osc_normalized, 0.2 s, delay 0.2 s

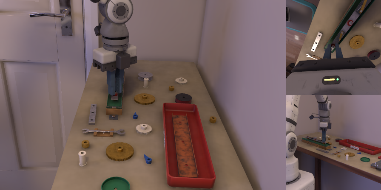R 514 61 59, 0 0 -100, 91 41 0, 13. Base. Camera 367 -687 444, 26 85 -47, 96 -27 5

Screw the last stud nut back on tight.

[0.006, 0.000, 0.000, -0.001, 0.001, 0.064, 0.76, 0.000, 0.000, 0.000]
